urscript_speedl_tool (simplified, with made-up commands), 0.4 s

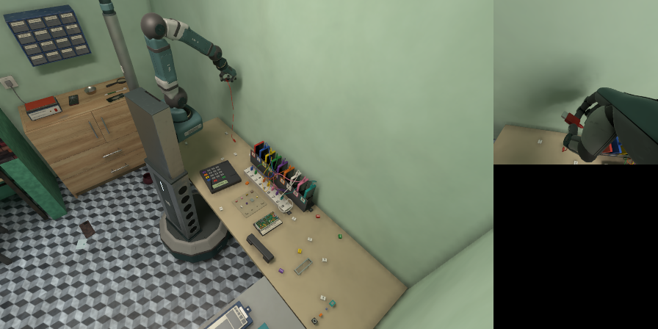R -109 788 1419, -28 93 23, 94 21 27, 3, tips 19 34 106, 19 60 107, 6 45 63. Base. Camera 1249, 1 73 69, 100 -1 0

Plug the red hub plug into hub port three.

speedl(in_tool([-0.038, 0.011, 0.041, 0.02, -0.06, 0.00]), a=5)
rq_move(255)
set_thumb([0.000, 0.000, 0.000])
set_index([0.000, 0.000, 0.000])
set_middle([0.000, 0.000, 0.000])
set_base([0.000, 0.000, 0.000])
